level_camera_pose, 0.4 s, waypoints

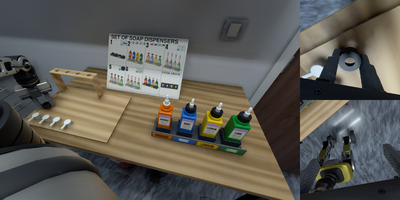R 331 26 5, 0 100 0, 80 0 -60, 110. L -496 435 448, 0 100 0, 81 1 59, 33. Base. Head 37 42. Camera 470, 0 67 74, 100 0 0
R583506251500600500580500440110 L376609362500600500581501559033 B500500500 E500500

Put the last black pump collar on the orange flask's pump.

L408595356500600499561501579022 E499499
